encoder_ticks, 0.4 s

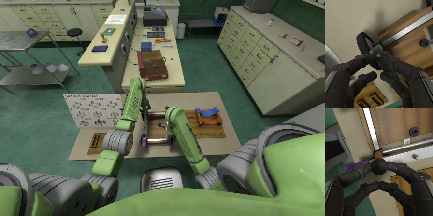R joints -21 -36 52 102 106 163 146, 334 -104 148, 0 0 -100, 94 -33 0, 19, tips 17 -17 145, 18 18 146, -18 5 141, -18 -5 141. L joints -16 4 63 34 135 126 -159, 551 63 147, 0 0 -100, -64 -76 0, 6, tips 19 11 146, 18 -11 146, -18 -10 146, -18 10 146. Torso joints 817. Base. Head -8 56. Camera 104 -10 824, 55 -8 -83, -14 -99 0
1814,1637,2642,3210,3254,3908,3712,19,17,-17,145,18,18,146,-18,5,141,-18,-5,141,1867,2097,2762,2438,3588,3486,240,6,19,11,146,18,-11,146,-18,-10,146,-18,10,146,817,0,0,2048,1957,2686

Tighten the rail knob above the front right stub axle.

1814,1633,2650,3208,3250,3913,3712,6,17,-13,144,18,11,144,-18,0,139,-18,0,139,1866,2096,2762,2438,3588,3486,240,15,19,18,147,18,-18,146,-18,-18,147,-18,18,147,817,0,0,2048,1958,2686
